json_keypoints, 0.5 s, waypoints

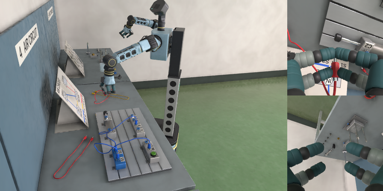R 488 -327 1115, 43 -25 -87, 52 86 0, 29, tips 19 -23 109, 19 23 109, -19 23 109, -19 -23 109. L 251 746 979, 8 7 -99, -74 67 -1, 0, tips 19 5 107, 19 -5 107, -19 -11 107, -19 11 107. Base. Camera -220 1862 1586, 19 -87 -45, -97 -23 4
{"right": {"points": [436.5, -296.0, 1218.9, 474.9, -347.7, 1114.6, 500.4, -305.4, 1114.8], "thumb": [18.6, -22.8, 109.0], "index": [18.6, 22.8, 108.9], "middle": [-18.6, 22.9, 109.3], "ring": [-18.6, -23.3, 109.4]}, "left": {"points": [241.9, 737.9, 1097.9, 243.6, 753.0, 978.5, 258.5, 739.6, 978.7], "thumb": [18.6, 4.6, 106.8], "index": [18.6, -5.5, 106.8], "middle": [-18.6, -10.6, 107.4], "ring": [-18.6, 11.1, 107.0]}, "base": [0.0, 0.0, 0.000]}

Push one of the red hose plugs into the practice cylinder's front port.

{"right": {"points": [436.5, -295.9, 1218.9, 474.9, -347.5, 1114.7, 500.3, -305.5, 1114.8], "thumb": [18.6, -22.8, 108.9], "index": [18.6, 22.7, 108.7], "ring": [-18.6, -23.4, 109.3]}, "left": {"points": [173.6, 810.4, 1046.7, 208.8, 856.0, 940.9, 222.2, 841.2, 940.9], "thumb": [18.5, -2.5, 101.3], "index": [18.6, 5.0, 97.7], "middle": [-18.6, 1.9, 98.0], "ring": [-18.6, -0.9, 97.7]}, "base": [0.0, -0.1, 0.000]}
